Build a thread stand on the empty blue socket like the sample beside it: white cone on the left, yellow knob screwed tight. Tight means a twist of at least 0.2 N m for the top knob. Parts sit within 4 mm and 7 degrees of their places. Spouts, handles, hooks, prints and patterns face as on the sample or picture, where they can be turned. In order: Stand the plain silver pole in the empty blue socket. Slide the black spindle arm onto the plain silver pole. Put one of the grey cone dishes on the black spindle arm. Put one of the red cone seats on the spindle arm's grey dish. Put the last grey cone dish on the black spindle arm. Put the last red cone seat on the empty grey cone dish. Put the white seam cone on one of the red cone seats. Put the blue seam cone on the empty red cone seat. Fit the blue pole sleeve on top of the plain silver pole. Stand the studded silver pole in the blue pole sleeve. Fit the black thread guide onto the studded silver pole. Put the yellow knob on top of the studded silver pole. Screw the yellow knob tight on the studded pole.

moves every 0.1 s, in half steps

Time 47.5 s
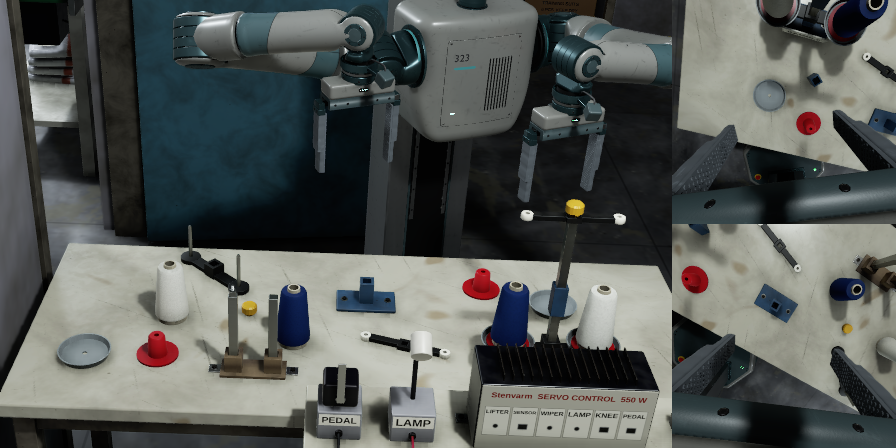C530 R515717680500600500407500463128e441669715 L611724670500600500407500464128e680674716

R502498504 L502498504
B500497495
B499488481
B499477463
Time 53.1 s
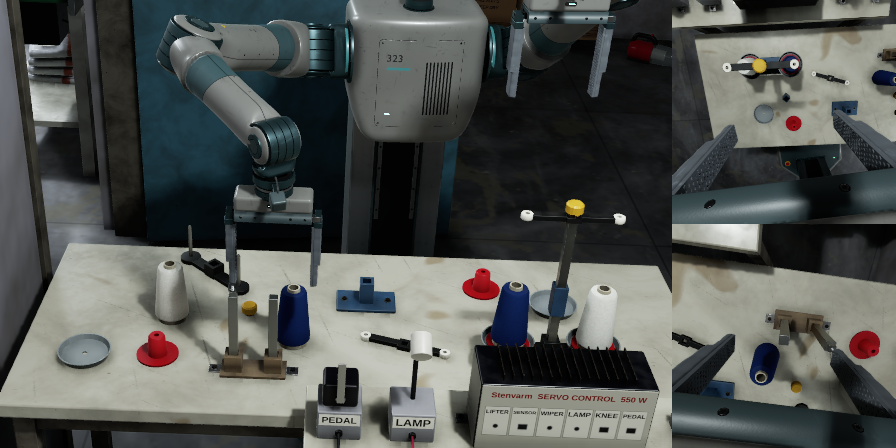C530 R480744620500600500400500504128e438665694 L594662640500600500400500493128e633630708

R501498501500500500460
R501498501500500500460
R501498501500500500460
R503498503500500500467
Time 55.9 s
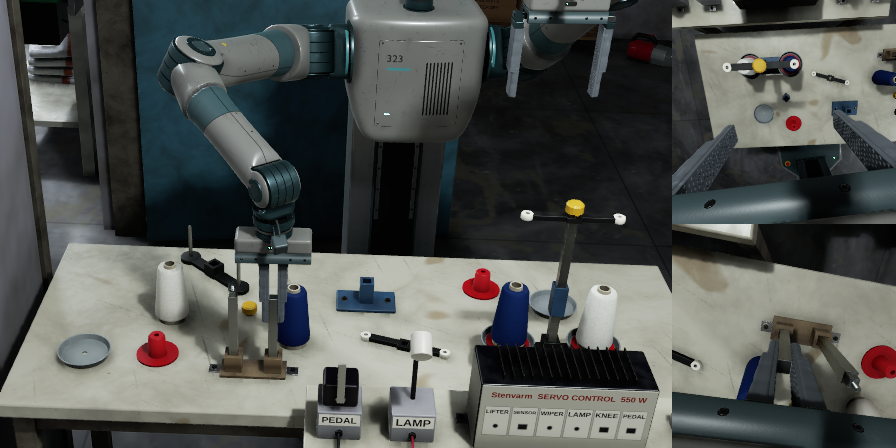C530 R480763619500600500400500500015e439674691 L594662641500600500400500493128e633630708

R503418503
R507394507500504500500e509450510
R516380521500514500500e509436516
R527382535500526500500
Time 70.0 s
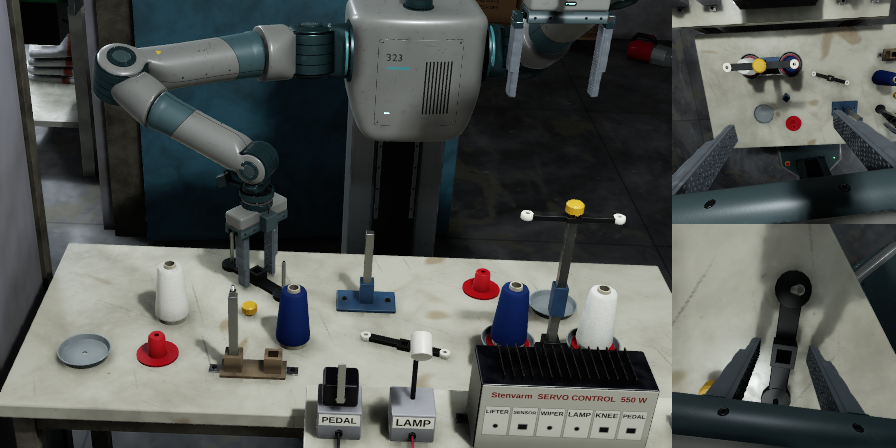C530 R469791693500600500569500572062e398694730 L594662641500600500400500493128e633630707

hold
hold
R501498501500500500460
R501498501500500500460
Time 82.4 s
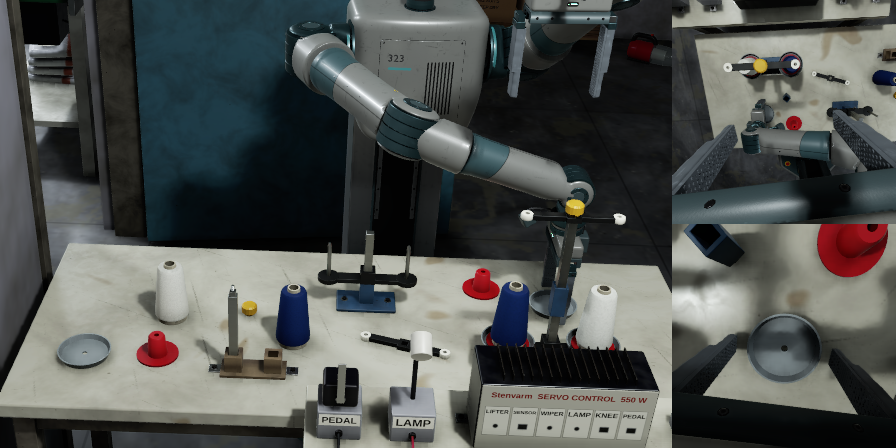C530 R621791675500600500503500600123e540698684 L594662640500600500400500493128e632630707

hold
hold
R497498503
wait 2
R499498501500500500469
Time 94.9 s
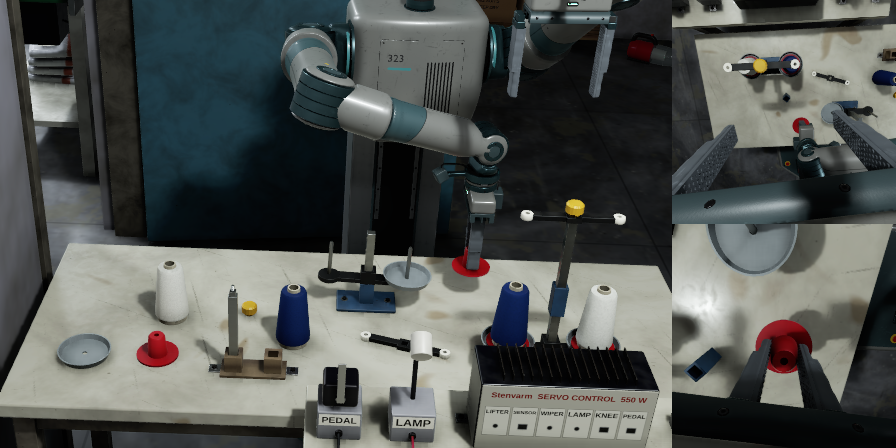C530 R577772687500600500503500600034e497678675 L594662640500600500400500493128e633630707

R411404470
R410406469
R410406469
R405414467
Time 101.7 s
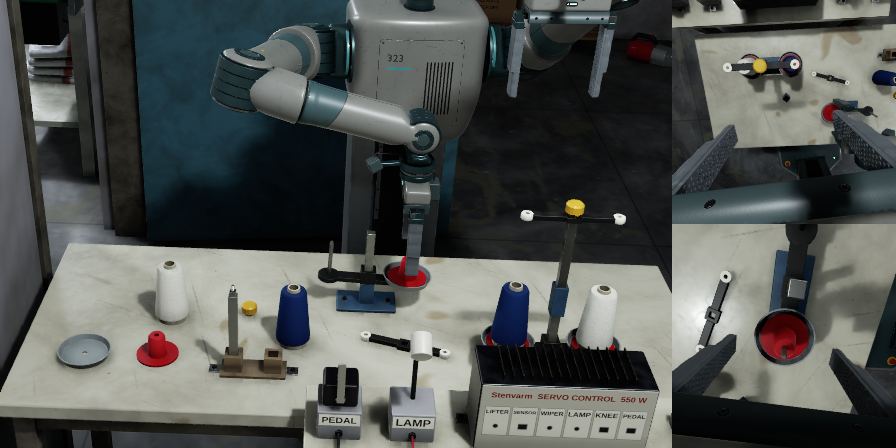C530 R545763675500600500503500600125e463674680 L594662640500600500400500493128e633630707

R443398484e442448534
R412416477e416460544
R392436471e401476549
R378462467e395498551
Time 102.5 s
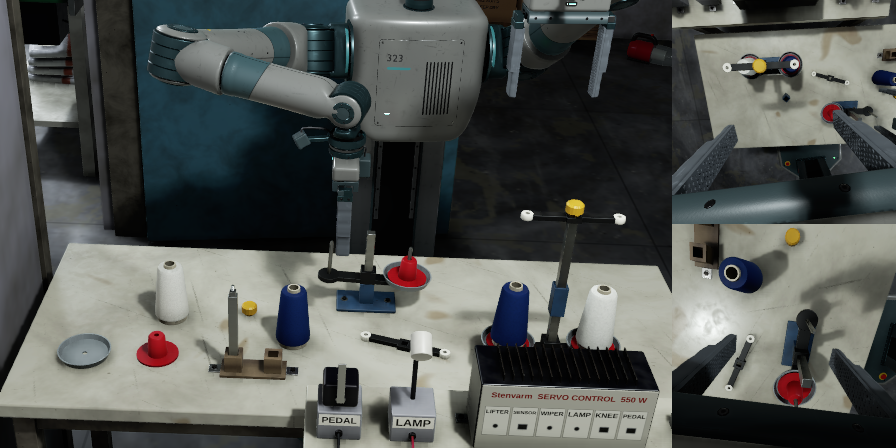C530 R511747665500600500503500600124e432669696 L594662640500600500400500493128e633630707

R369512462e416534557
R369514465e425532557
R370514464e432530556
R370514464e441524554
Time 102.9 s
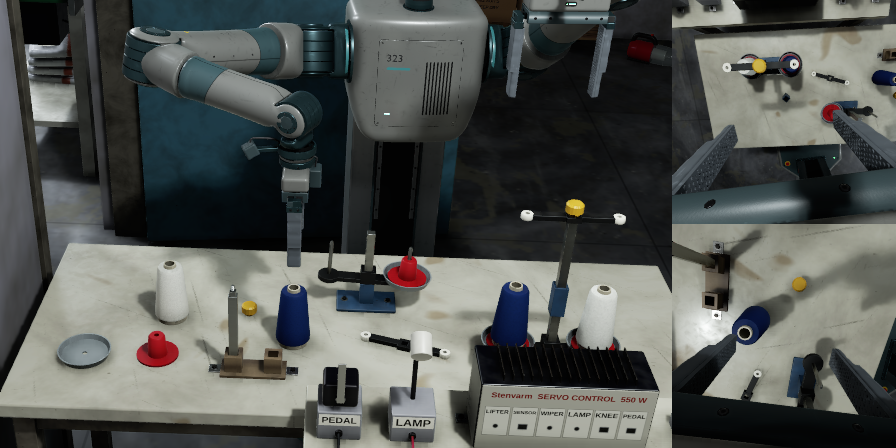C530 R486750657501600500503500600124e419675706 L594662640500600500400500493128e633630707

R370512464
R369512465
R369514465
R367514464
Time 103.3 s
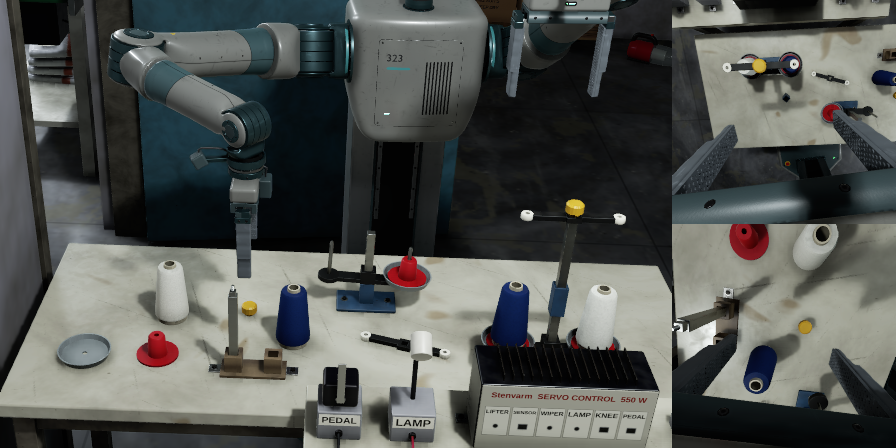C530 R464752651501600500503500600124e410679715 L594662640500600500400500493128e633630707

R369514462
R370512464e477514529
R370512464
R370512464
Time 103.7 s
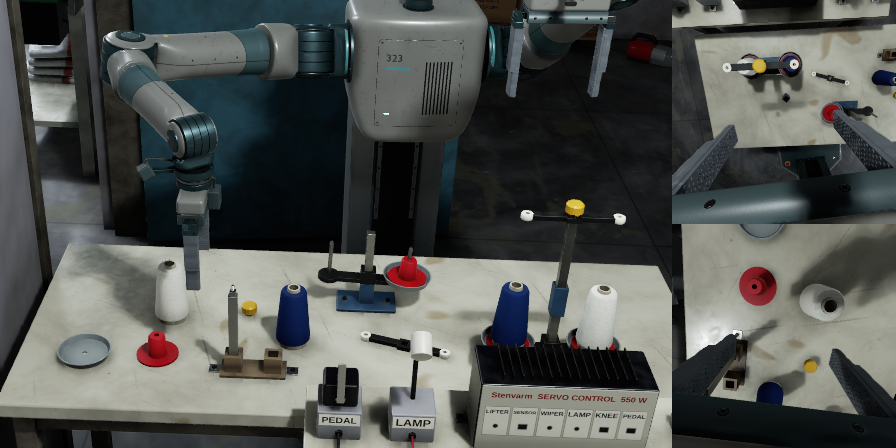C530 R441755644501600501503499600124e405682721 L594662640500600500400500493128e633630707

R370512464
R370518464
R371524465
R379540464e509520483
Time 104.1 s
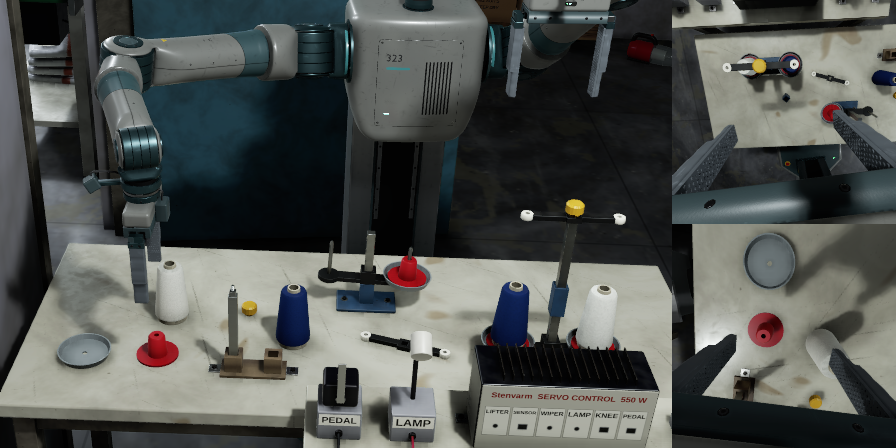C530 R422758639501600501503499600124e404686722 L594662640500600500400500493128e633630707

R386558466e515524475
R393572468e521530467
R398580471
R409586474
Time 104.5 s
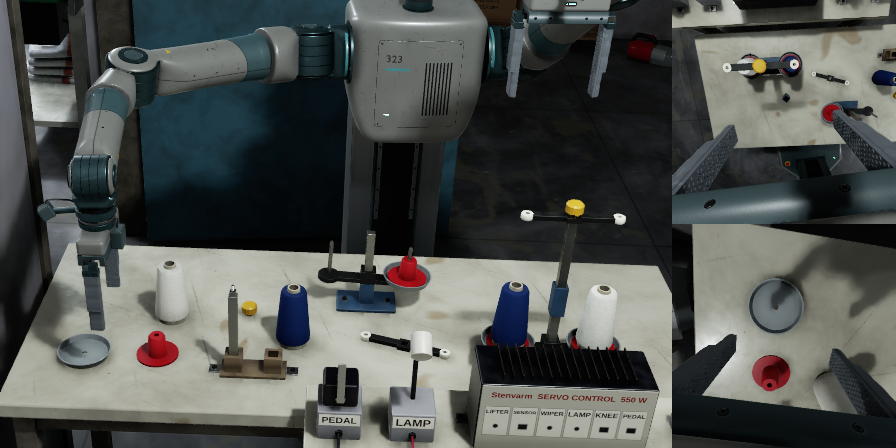C530 R401771633501600501503499600124e406690718 L594662640500600500400500493128e632631707

R425588479
R453580486
R476562492
R494536497
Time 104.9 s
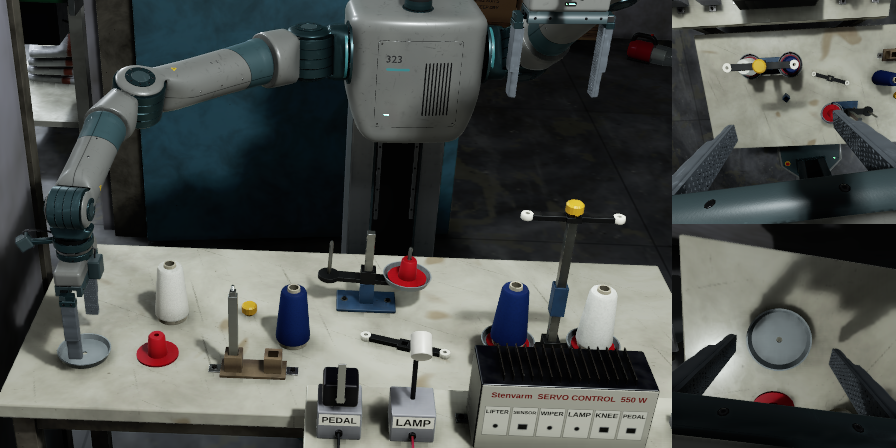C530 R392784630501600501503499600124e410698712 L594662640500600500400500493128e632631708

R500516500
hold
hold
hold
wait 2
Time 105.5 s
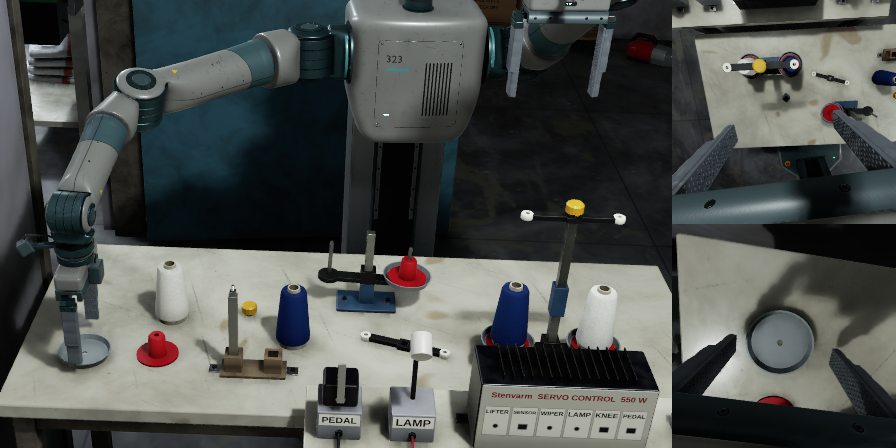C530 R392786630500600500503500600124e411699712 L594662640500600500400500493128e632631707

R504494502
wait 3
R503496503
hold
hold
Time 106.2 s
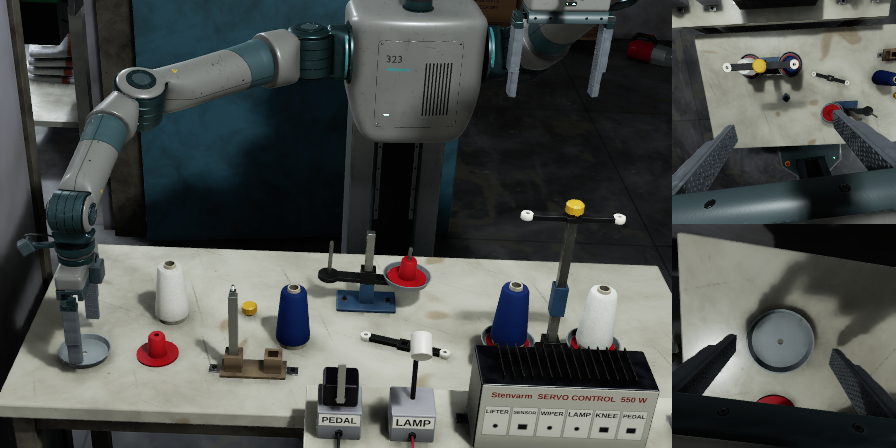C530 R393785630500600500503500600124e410699712 L594662640500600500400500493128e632631707

R501512499
R500526494
R500538494499500499500
R499536496
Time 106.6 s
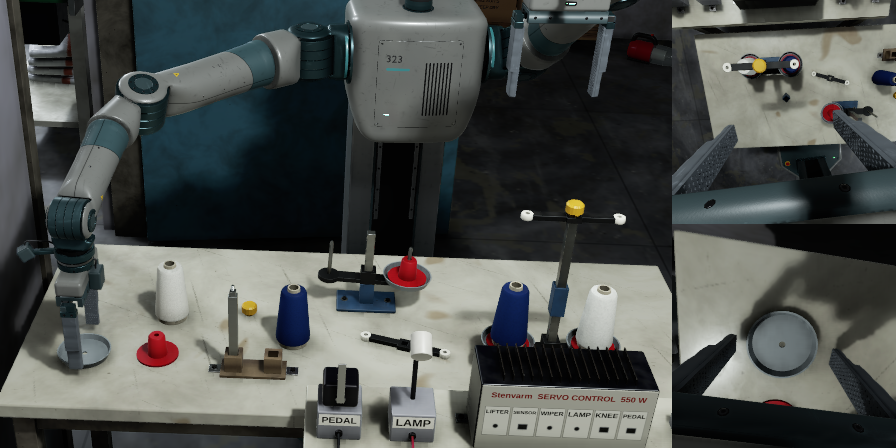C530 R392789629500600500503500600124e412701710 L594662640500600500400500493128e632631707

R500524500
hold
R503500503
hold
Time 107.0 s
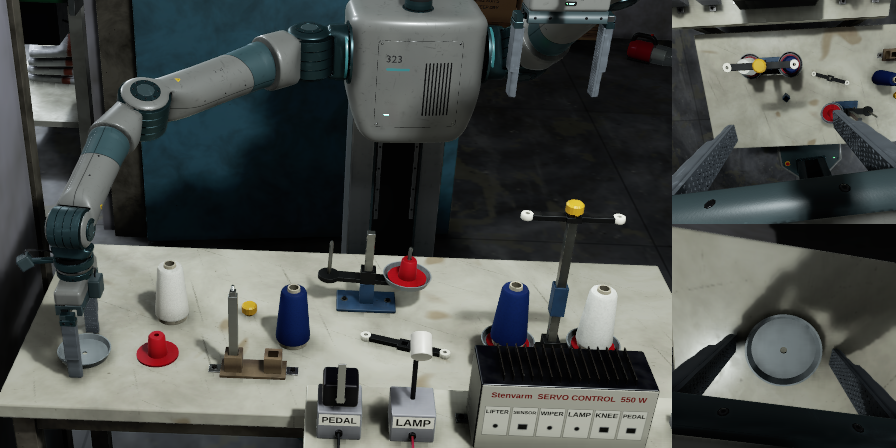C530 R392792629501600500503500600124e413703709 L594662640500600500400500493128e632631708

hold
hold
R501496501500500500468
hold
hold
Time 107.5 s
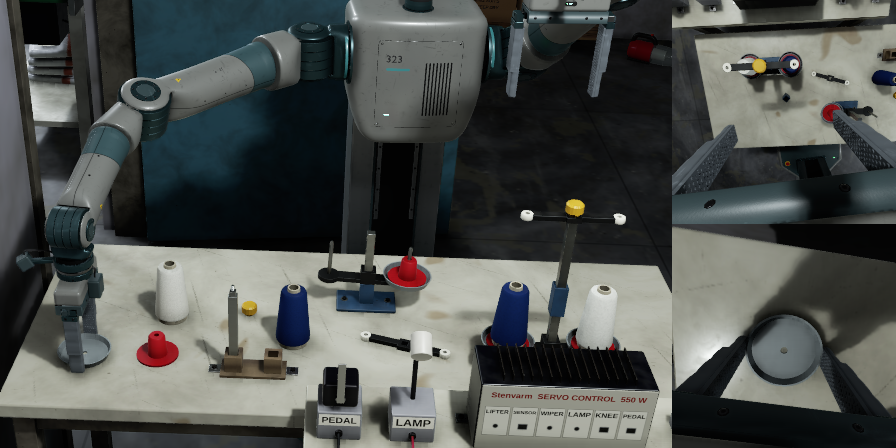C530 R392792629501600500503500600096e413703709 L594662640500600500400500493128e632631707

hold
R503496503
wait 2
R504476504
R508454506
R524426511
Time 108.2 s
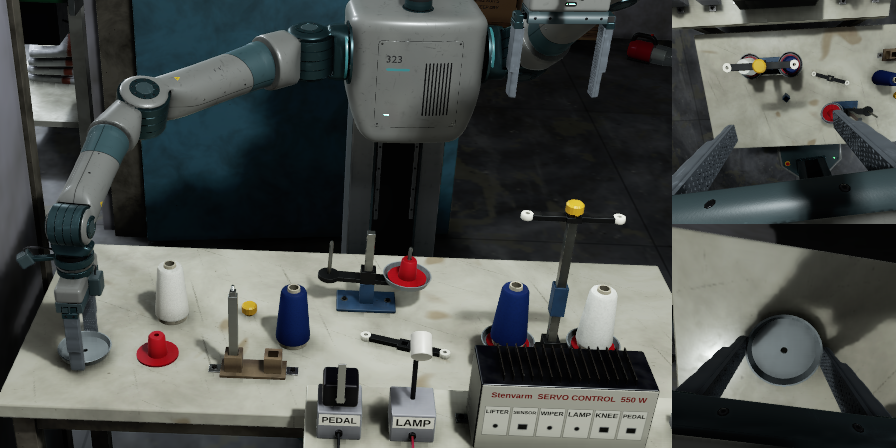C530 R393790629501600500503500600096e412702710 L594662640500600500400500493128e632631707

R544408519
R567398529e471440537
R580396535
R590400540
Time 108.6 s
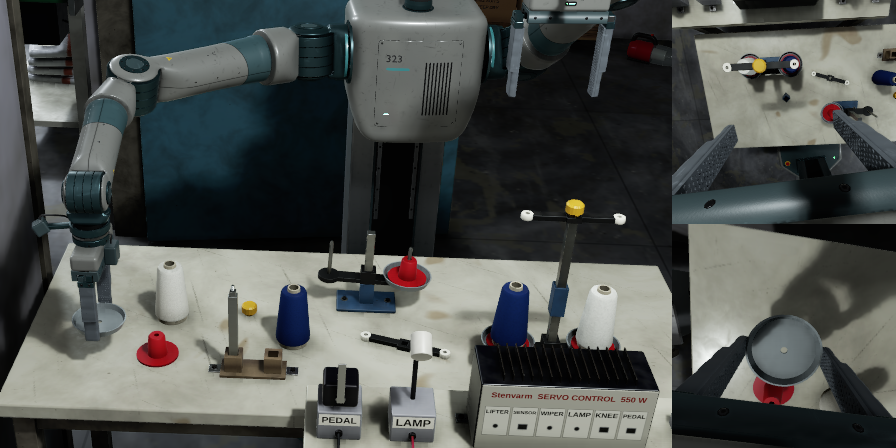C530 R401774632500600499503501600096e406692717 L594661640500600500400500493128e633631707

R593406540
R590414540
R586426538
R589444538
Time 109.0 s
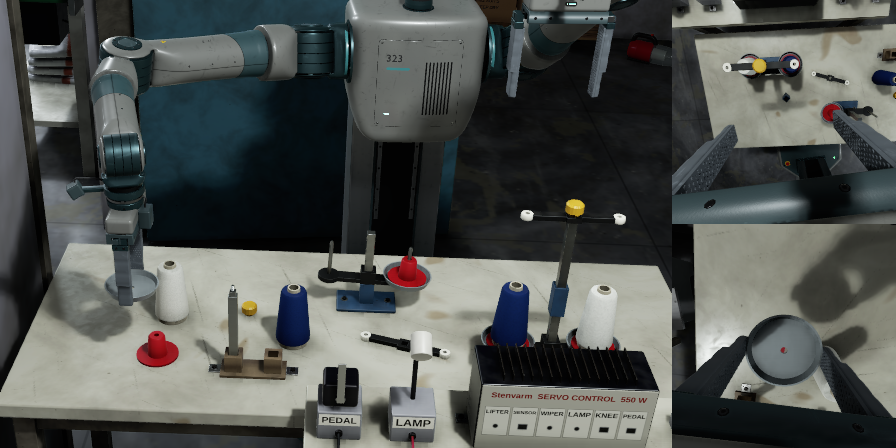C530 R414761638500600499503501600096e403686724 L594662640500600500400500493128e633631707

R596462540
R607476546
R618480550e503488497
R625480552e509482489
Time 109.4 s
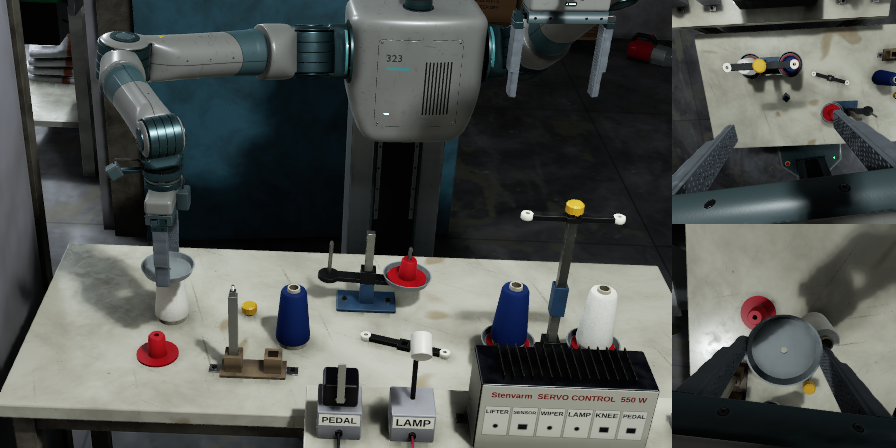C530 R433755646500600499503501600096e402684726 L594662640500600500400500493128e633631707

R628480552
R629480553
R628482555
R628482555
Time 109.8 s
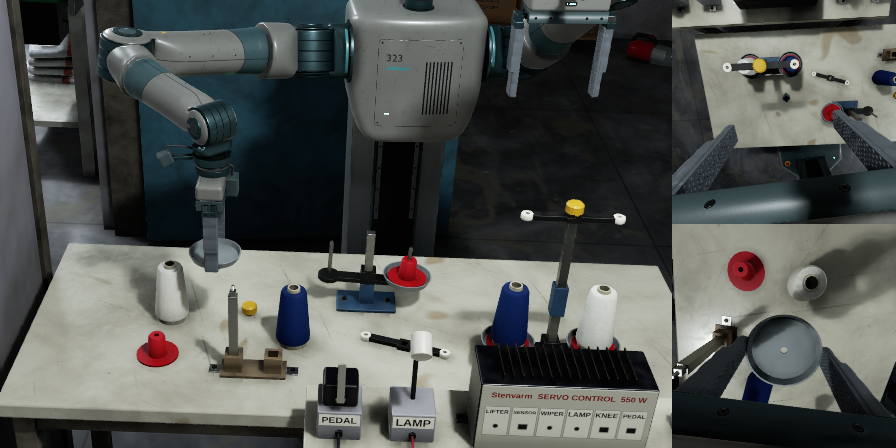C530 R454752654500600499503501600096e404681723 L594662640500600500400500493128e633630707

R628480555e533476459
R628482555e539472454
R628480555e546466450
R628482555
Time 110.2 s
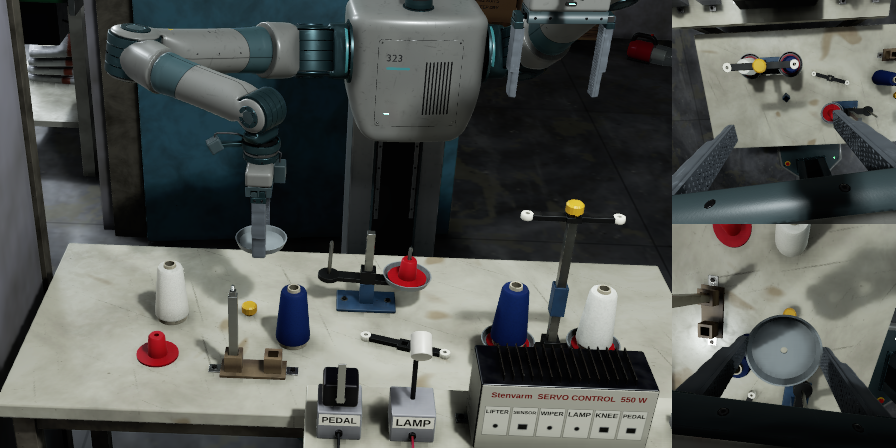C530 R475749663500600499503501600096e409677717 L594662640500600500400500493128e633630707

R626482553
R626486553
R622494551
R604508543
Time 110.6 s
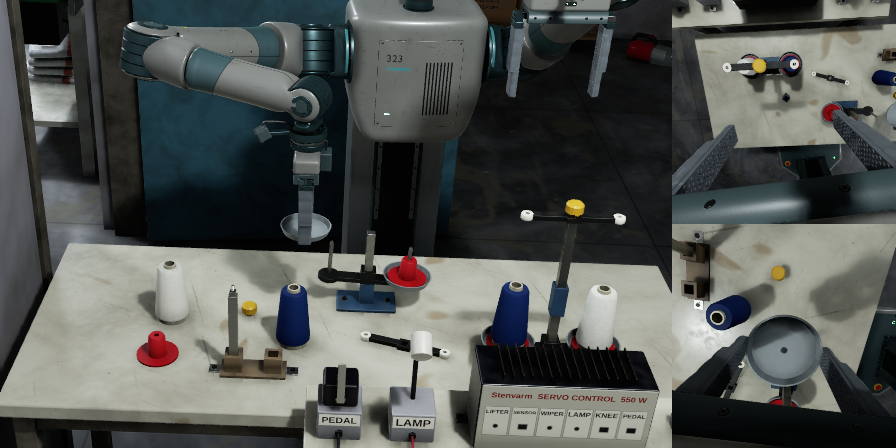C530 R496747671500600499503501600096e419672707 L594662640500600500400500493128e632631707

R580522535e558492451
R550534522501500499500
R525538513
R508530506
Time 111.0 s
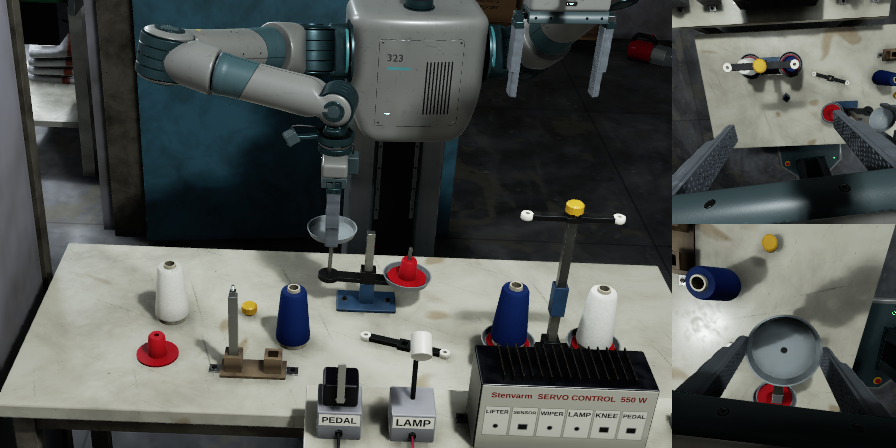C530 R506751675500600500503500600096e426672701 L594662640500600500400500493128e633630707

R503516503500500500500
hold
hold
hold
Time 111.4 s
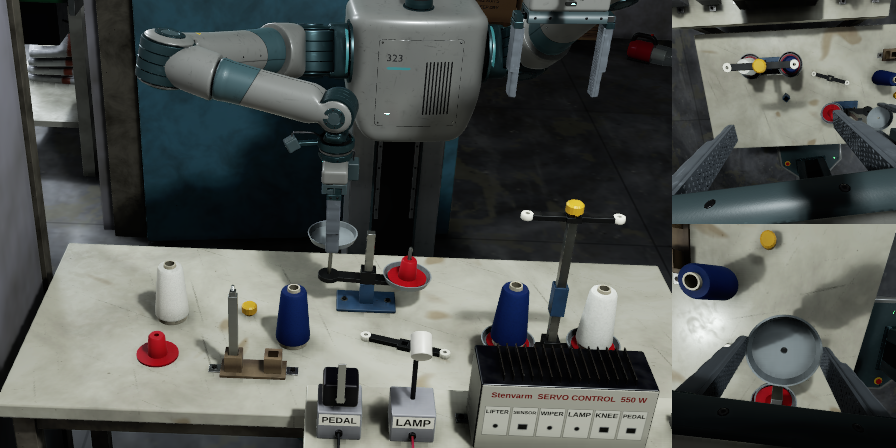C530 R506754676500600500503500600096e426673700 L594662640500600500400500493128e633630707

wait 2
R500502503
R499506501
R499510501
R501510501
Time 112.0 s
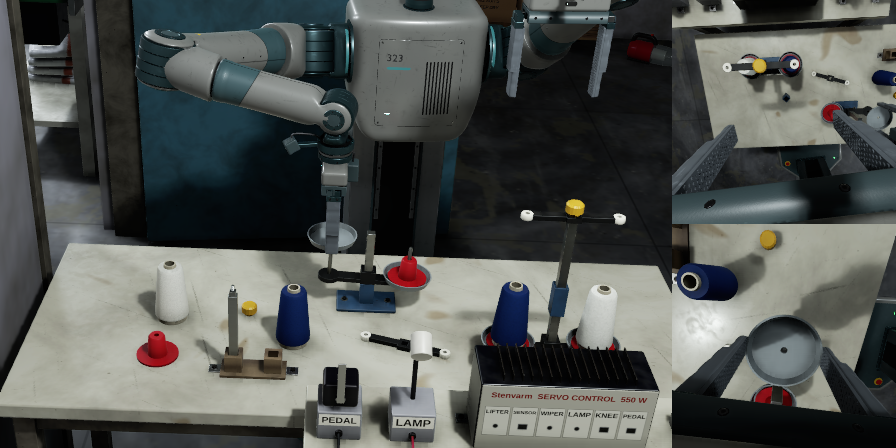C530 R506755676500600500503500600096e426674700 L594662640500600500400500493128e633630707

R501510501
R501510501
R500510503
R500508503
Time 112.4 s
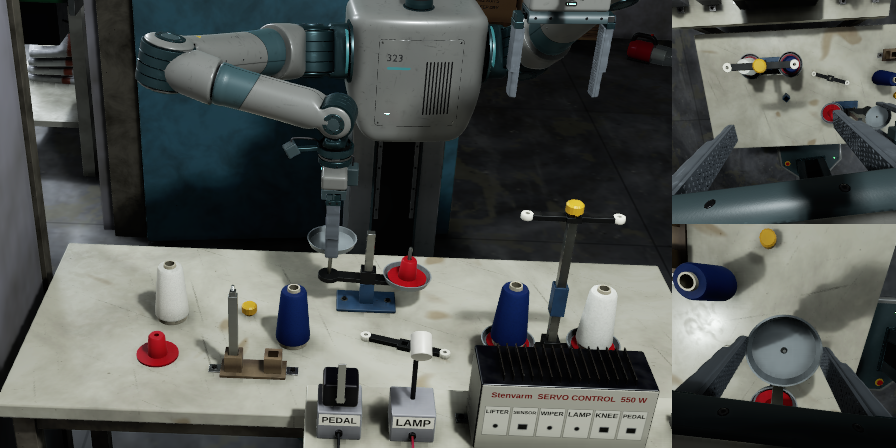C530 R506757676500600500503500600096e426675700 L594662640500600500400500493128e633630707

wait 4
R501498501
hold
R501500501
hold
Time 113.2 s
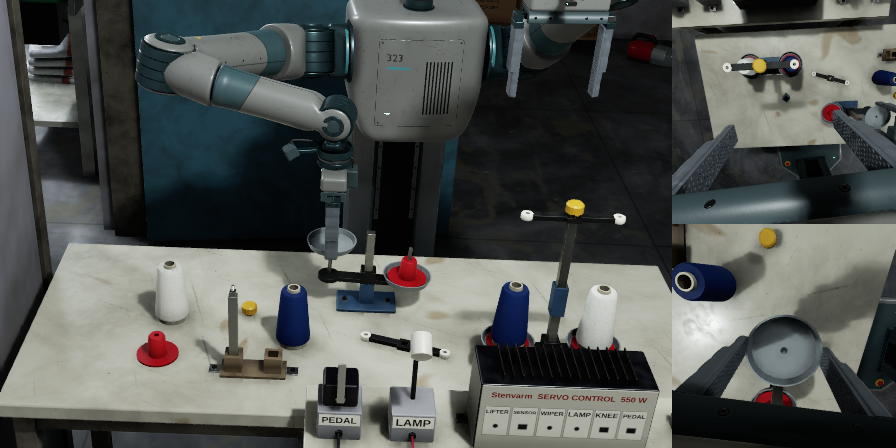C530 R506758676500600500503500600096e426675699 L594662640500600500400500493128e633630707

hold
hold
R500514503
R499530501
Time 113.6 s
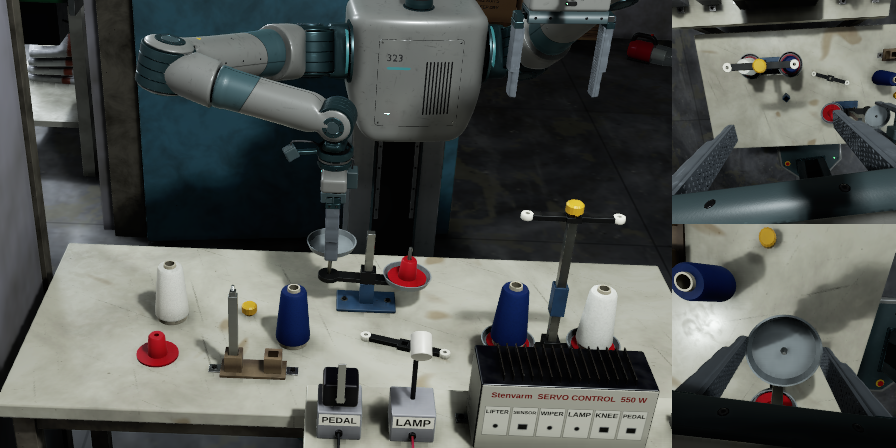C530 R506760676500600500503500600096e426676699 L594662640500600500400500493128e633630707

R497548503
R496556501
R497558503
R499552501e503526492
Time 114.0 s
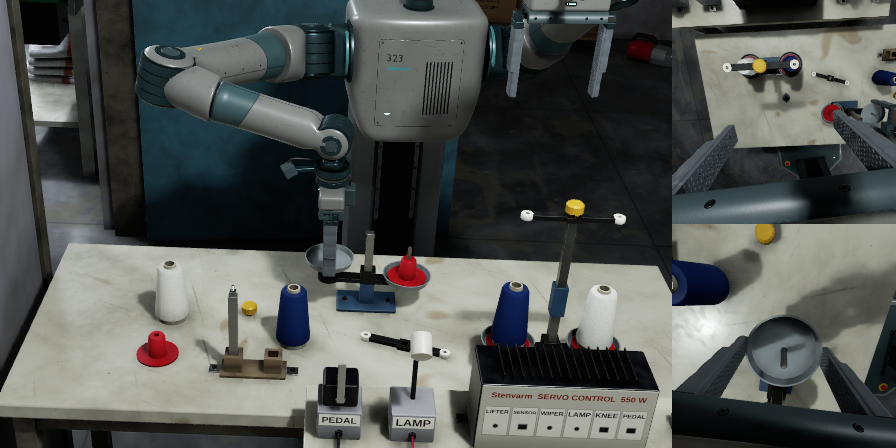C530 R505769676500600500503500600096e426681698 L594662640500600500400500493128e633630707

R499544501
R499532501
R499520501
hold
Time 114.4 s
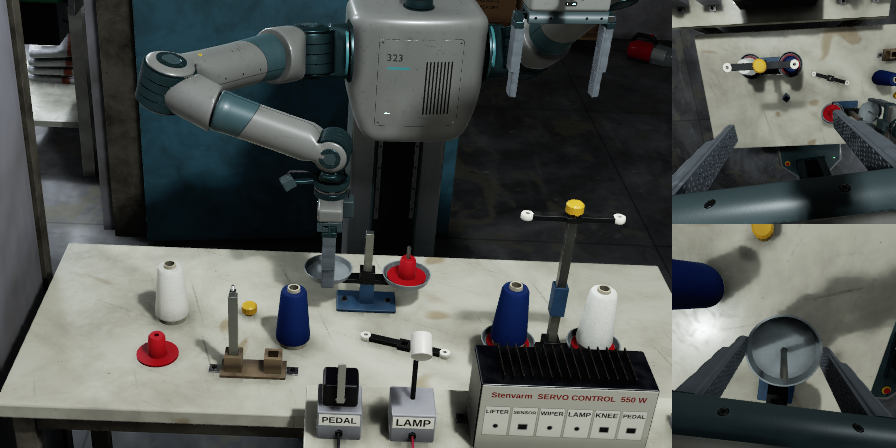C530 R505775676500600500503500600096e426684698 L594662640500600500400500493128e633630707

hold
hold
R500498503499500501522
hold
hold
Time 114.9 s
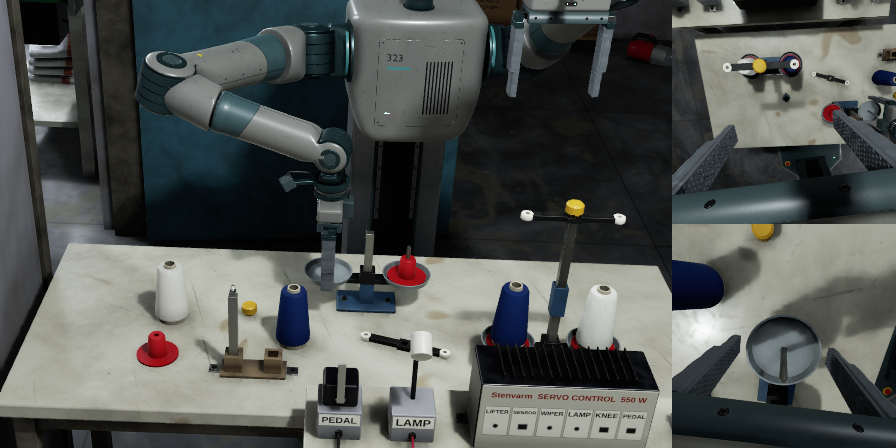C530 R505775676500600500503500600118e426684698 L594662640500600500400500493128e633630707

hold
hold
hold
R501478501
R500456500
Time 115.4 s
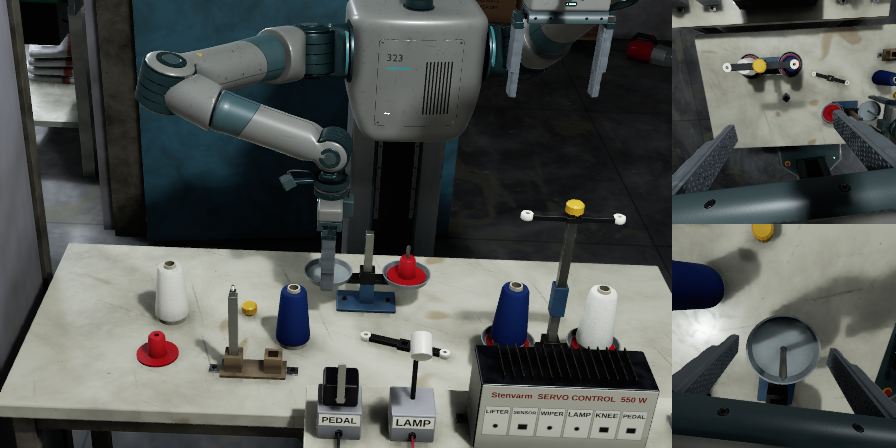C530 R505774676500600500503500600118e426684698 L594662640500600500400500493128e633630707

R488428492
R470414484
R441418467e461464543
R416434455
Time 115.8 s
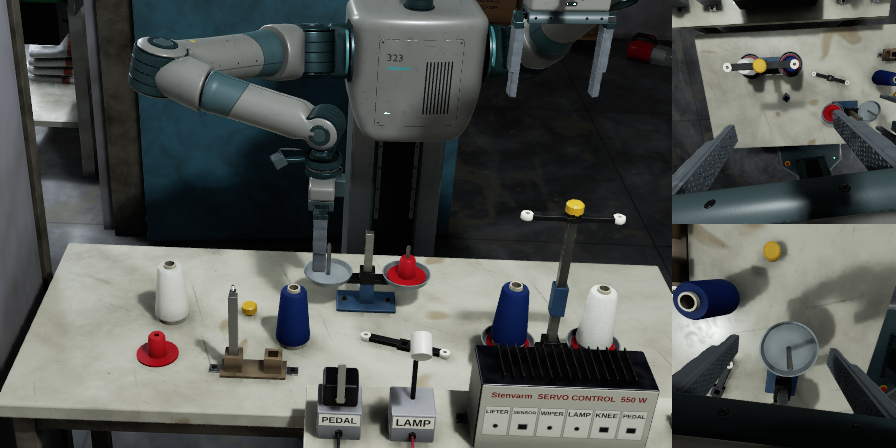C530 R499761672500600499503501600118e422678702 L594662640500600500400500493128e633630707

R397460442
R388478436
R386492436
R384496435
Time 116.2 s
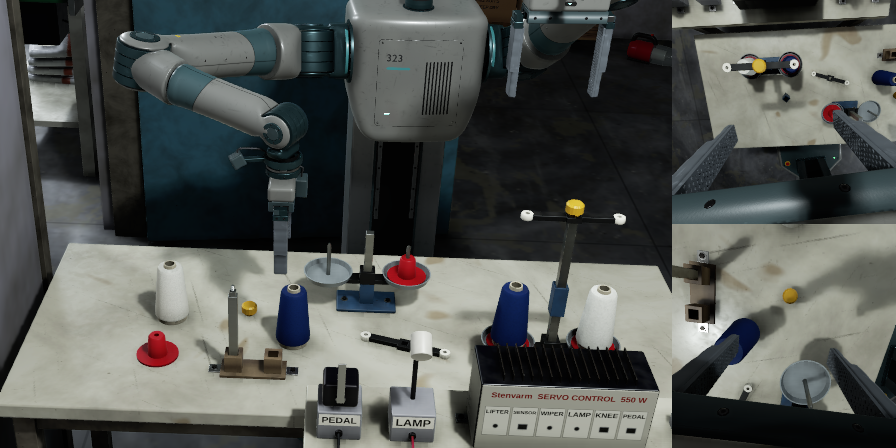C530 R480757661501600500503500600118e413679711 L594662640500600500400500493128e633630707

R384498435e472512531
R384498435e479508524
R384498435
R384498435
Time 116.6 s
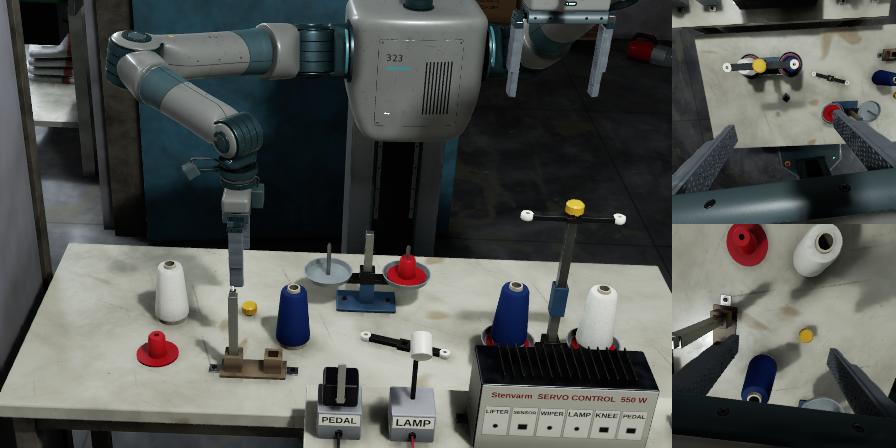C530 R461757650501600500503500600118e408681717 L594662640500600500400500493128e633630707

R383498436
R383498436
R384498435
R389502436e512502484
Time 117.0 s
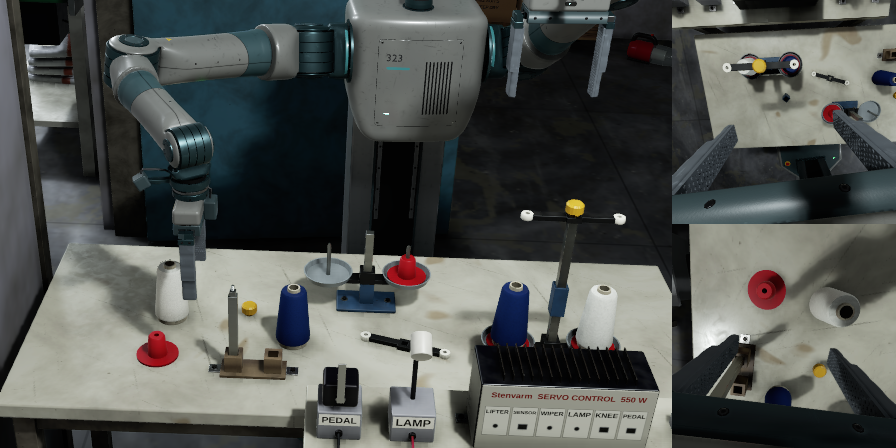C530 R443757640501600500503499600118e407683718 L594662640500600500400500493128e633630707

R400520443e515510478
R416542452
R444572467
R468590480
